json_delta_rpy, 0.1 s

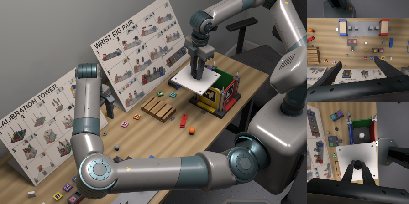R 509 -66 237, 1 2 -100, -99 10 -1, 27. L 541 420 258, 0 0 -100, -29 96 0, 128. Base. Camera -248 848 1275, 53 -46 -71, -68 -73 -3

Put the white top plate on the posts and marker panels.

{"right": {"position": {"x": -2.7, "y": -20.8, "z": -2.5}, "rotation": {"roll": -0.2, "pitch": 0.0, "yaw": -0.2}, "grip": 0.13}}
